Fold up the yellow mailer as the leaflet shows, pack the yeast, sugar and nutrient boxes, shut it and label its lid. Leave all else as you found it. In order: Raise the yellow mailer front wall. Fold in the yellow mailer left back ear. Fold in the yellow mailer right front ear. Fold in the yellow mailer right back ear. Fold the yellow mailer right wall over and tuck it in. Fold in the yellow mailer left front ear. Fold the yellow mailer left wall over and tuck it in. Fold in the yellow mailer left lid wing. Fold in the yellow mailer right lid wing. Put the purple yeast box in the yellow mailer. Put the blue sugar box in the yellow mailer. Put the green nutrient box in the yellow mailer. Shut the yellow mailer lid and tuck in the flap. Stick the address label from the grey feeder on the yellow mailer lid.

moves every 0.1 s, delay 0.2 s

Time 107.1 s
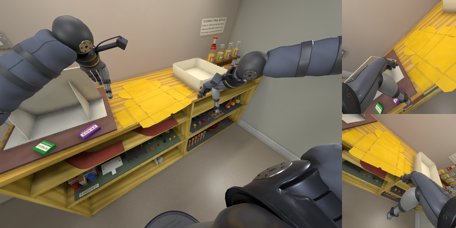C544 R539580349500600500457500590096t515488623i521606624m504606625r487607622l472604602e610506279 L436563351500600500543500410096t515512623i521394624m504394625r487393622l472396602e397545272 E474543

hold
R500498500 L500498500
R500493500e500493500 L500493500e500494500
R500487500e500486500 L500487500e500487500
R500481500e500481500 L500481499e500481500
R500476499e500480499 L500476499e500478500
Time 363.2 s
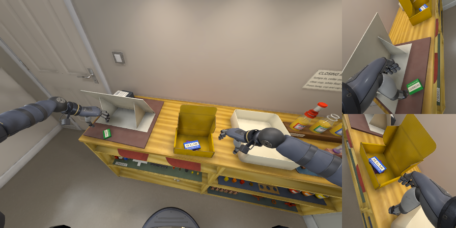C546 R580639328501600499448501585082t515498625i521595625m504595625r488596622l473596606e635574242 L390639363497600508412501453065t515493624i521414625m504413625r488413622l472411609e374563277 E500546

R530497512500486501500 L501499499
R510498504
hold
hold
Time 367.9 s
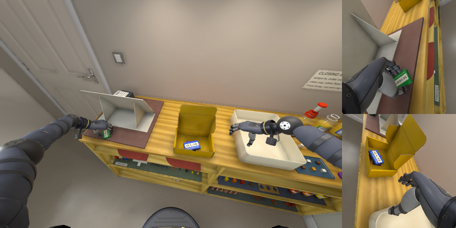C546 R592638334500600500432500574083t514498625i521595625m504596625r488596622l473597606e634575244 L388669364496600508412500453041t516482624i521426625m504425626r488427622l472429609e388584286 E500546

L499481500
L499460500
L500450500
L504453498500499500500
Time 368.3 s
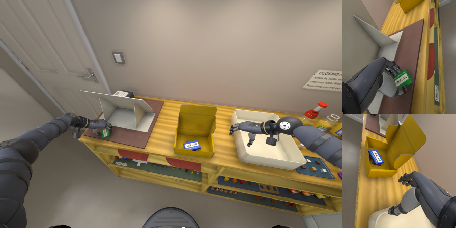C546 R592638334500600499432500574083t514498625i521595625m504596625r488596622l473597606e634575244 L388661364496600508412500453041t516482624i521426625m504425626r488428622l472429609e383579283 E500546

L512461497500498500500e482473486
L522470495500497500500
L534483492500495500500
L544492489500494499500
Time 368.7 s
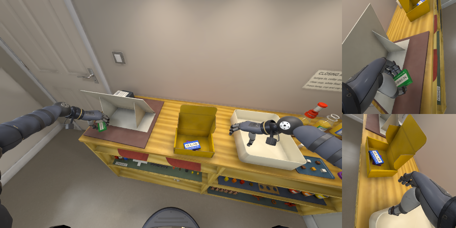C546 R592638334500600500432500574083t514498625i521595625m504596625r488596622l473597606e634575244 L392644363495600508413500451041t515482624i521426625m504425626r488428622l472429609e374567277 E500546

L550498487499493499500
L553499486500492499500e497488498
L555500486500492500500
L555500486500492500500
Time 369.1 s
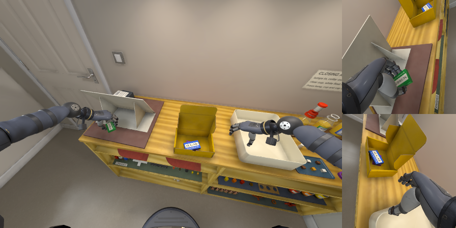C546 R592638334500600500432500574083t514498625i521595625m504596625r488596622l473597606e634575244 L412642357495600507418500442041t515482624i521426625m504425626r488428622l472429609e372563273 E500546

L555501487500492499500
L554501487500492499500
L554501486499492499500
L554501486499492500500
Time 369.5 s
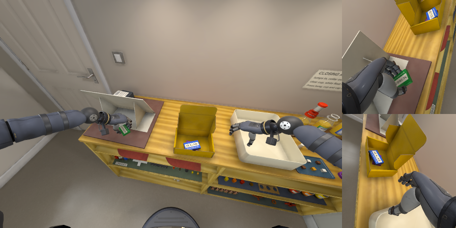C546 R592638334500600500432500574083t514498625i521595625m504596625r488596622l473597606e634575244 L435642352494600507425500433041t515482624i521426625m504425626r488428622l472429609e374558279 E500546

L554501486500491500500
L554500488501491500500e520517521
L553501488500491500500e525517524
L553501487500492500500e529517525
